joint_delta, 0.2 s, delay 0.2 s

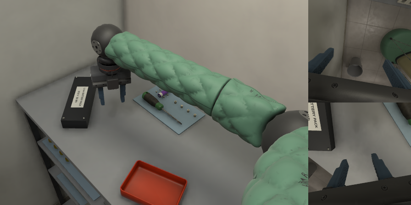R joints 67 27 -77 89 69 -89 36, 830 -35 130, 2 2 -100, 40 -92 -1, 52. L joints 7 56 -16 128 58 -105 0, 541 395 118, -1 0 -100, -65 -76 0, 110. Torso joints 843. Base. Camera 208 -237 698, 74 8 -67, 14 -99 4

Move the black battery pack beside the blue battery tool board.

R506530490400523564207500 L668433352415483487229500 B500500500
